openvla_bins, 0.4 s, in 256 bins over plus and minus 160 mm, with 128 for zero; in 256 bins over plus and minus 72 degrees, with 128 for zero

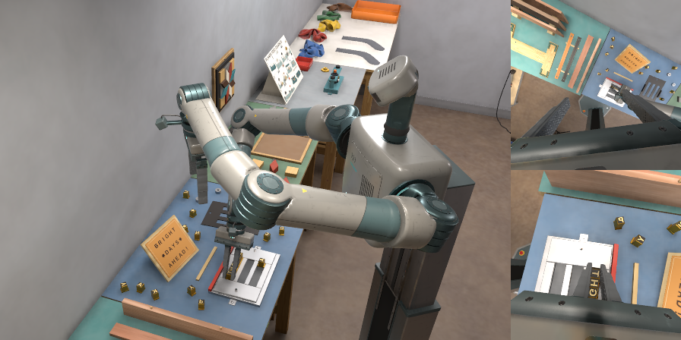R -93 374 1771, -14 96 24, -95 -20 24, 19. L -156 39 1362, -3 82 57, -26 -56 79, 128. Base. Camera 1359, 3 -82 -57

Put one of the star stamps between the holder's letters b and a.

128 125 126 128 128 128 64 128 128 128 128 128 128 255 128 128 128
